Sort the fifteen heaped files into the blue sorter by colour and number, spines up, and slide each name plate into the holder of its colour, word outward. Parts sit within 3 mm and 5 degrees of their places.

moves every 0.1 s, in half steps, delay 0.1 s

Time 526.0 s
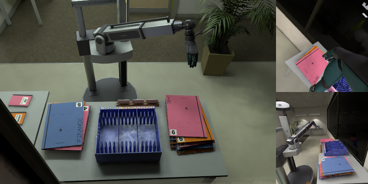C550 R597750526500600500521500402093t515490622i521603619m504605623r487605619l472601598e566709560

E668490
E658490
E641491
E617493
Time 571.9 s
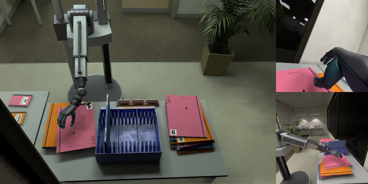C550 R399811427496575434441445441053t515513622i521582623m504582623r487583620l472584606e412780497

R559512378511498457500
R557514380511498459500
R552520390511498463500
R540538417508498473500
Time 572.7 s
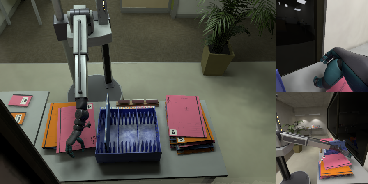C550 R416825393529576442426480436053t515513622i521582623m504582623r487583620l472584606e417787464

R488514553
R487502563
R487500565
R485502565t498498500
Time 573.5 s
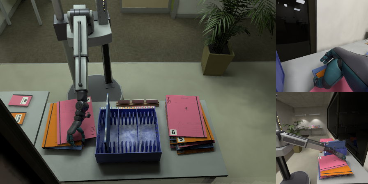C550 R412828417529576442426480436054t514513622i521582623m504582623r487583620l473584606e413788490

R488498553t501500500
R494480526l499499500
R500462496t498499500
R501470488
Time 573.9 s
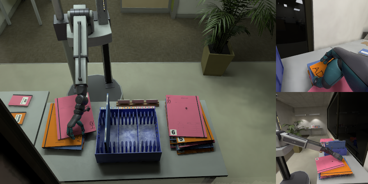C550 R410825425529576442426480436054t516513622i521582623m504582623r487583620l473584606e412784496

R500488494
Rl500499501
hold
R498500504500500502500t500502500i500496500m500499500r500498500l500504499
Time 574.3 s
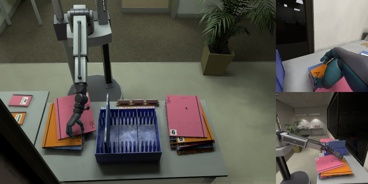C550 R411822424529576442426480436054t515513622i521582623m504582623r487583620l472583606e412782495

R490498531497502516500t500505500i500493500m500495500r500495500l500502500
R483494565496506534500t500509500i500490500m500492500r500492500l500498501
R479490593492510548500t500511500i500490500m500489500r500490500l500492502
R482490609490512555500t500508500i500496500m500493500r500494500l500490502
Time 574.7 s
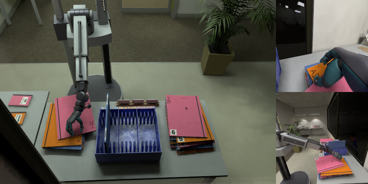C550 R408822434515579440428467438041t515519622i521574623m504576623r487577620l472583606e415783507

R498490614490512557500i500497500m500495500r500494500l500489501
R520492616490512557500i500498500m500497500l500495501
R544494616490512559500t500499499i500501500m499500500l500495500
R560494615490512557500t501507498i500497500m500498500l500498500
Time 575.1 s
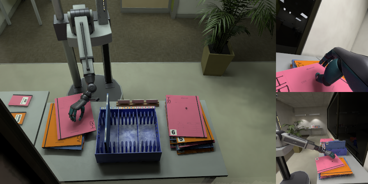C550 R408819458478572435444436448029t515525622i521569623m504569623r487570620l472573608e428790530

R561496599492510550500t500501500i500500501m500499500l500499500
R550498578495508540500t500503500i500499500l500499500
R531502544496506524500t501510497i500494499m500496499
Rt500499500i500499499m500500501l500499500
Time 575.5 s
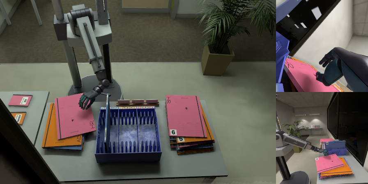C550 R418817477452557433466418455025t515528621i521568623m504568623r487569620l472571608e440797543

Ri500501500m500501500
R498502498502500500500t499494502
R498500498m500501500
B493502500
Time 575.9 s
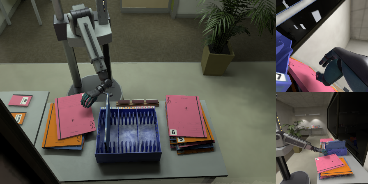C550 R419817478451556433467417455026t515527622i521568623m504568623r487569620l473570608e440797543

B481507500
B468513500
B457517500
B449520501
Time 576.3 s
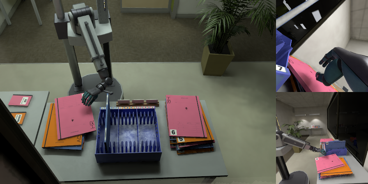C550 R420817487451556433467417455026t515527622i521568623m504568623r487569620l473570608e442797555

B443522501
B442523500
R500500500 B445522500
B451519501
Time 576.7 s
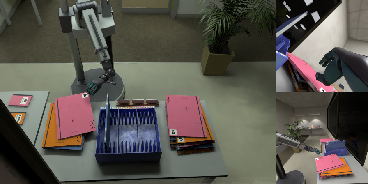C550 R425817512451556433467417455026t515527622i521568623m504568623r487569620l473570608e447797580

B460515501
B471511500
B485506500
hold
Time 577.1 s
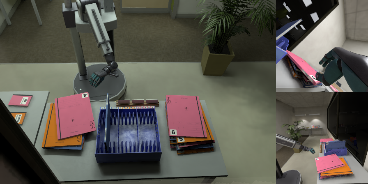C550 R428817528451556433467417455026t515527622i521568623m504568623r487569620l473570608e449797593

hold
hold
hold
hold
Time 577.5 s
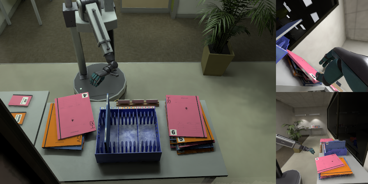C550 R428817528451556433467417455026t515527622i521568623m504568623r487569620l473570608e449797594

hold
R498502496
hold
hold
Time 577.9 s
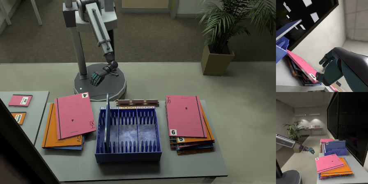C550 R428817528451556433467417455026t515527622i521568623m504568623r487569620l473570608e449797594

hold
R470498478497508486500t500503500i500497500m500497500r500496500l500497500
R437494453492514471500t501507498m500498499
R411492435491520461500t500501500i500499500m500499500r500498500l500499500
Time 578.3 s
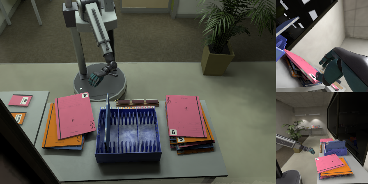C550 R422817524453559434457420459022t515530622i521566623m504567623r487566620l473568608e446795589

R397490426489524455500t500502500i500499500m500499500r500499500l500499500
R390490421488526451500t501509498i500494499m500497500
R390490423486526449500t500499500i500499500m500499500
R390488423486526451500t500498501
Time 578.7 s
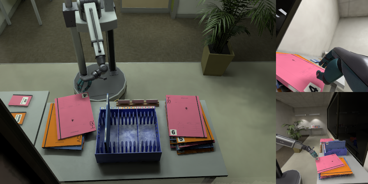C550 R400815509464568436426438476013t516535620i521563623m504564623r487565620l473567608e431788571

R390488423488526451500
R390490421488526451500
R388490421488526451500
R388490423488526451500
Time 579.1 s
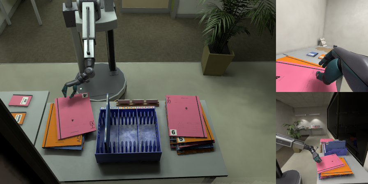C550 R377814493477572435406467496020t515530622i521565623m504565623r487565620l473567608e413779552

R391490425488526451500
R407490435489522457500
R426492448492516467500
R458496471495510482500
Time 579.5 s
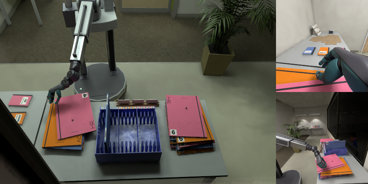C550 R358812479489572432401497513020t515530622i521565623m504565623r487565620l473567608e394771536

hold
hold
hold
R500526500t500498500i500501500m500501500r500502500l500502500
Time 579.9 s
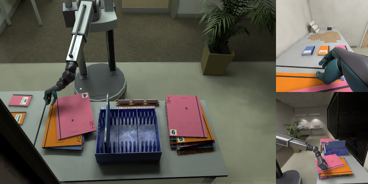C550 R357812478490572431401500515020t515530622i521565623m504565623r487565620l473567608e392771534

R500550500t500497500i500503500m500503500r500503500l500503500
R500564498
R506560500
R528540506
